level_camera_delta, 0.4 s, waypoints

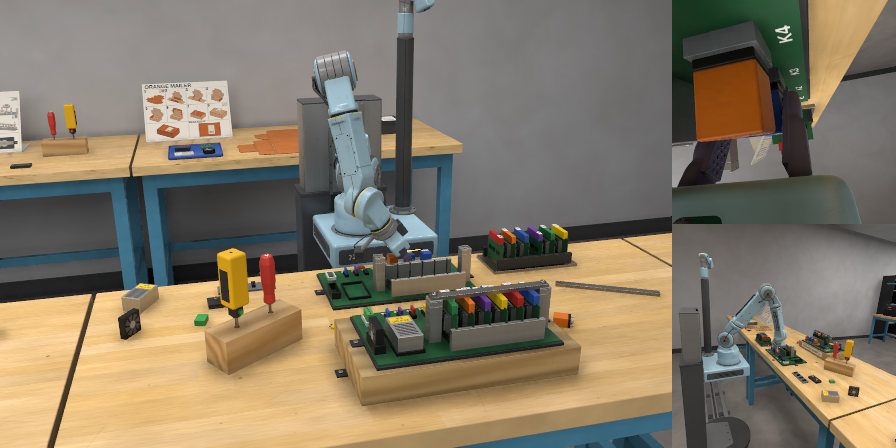R 169 646 1572, 57 81 14, -22 -1 97, 40. Base. Camera 686, -1 33 94, 100 2 0

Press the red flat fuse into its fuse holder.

R485461500499507506500
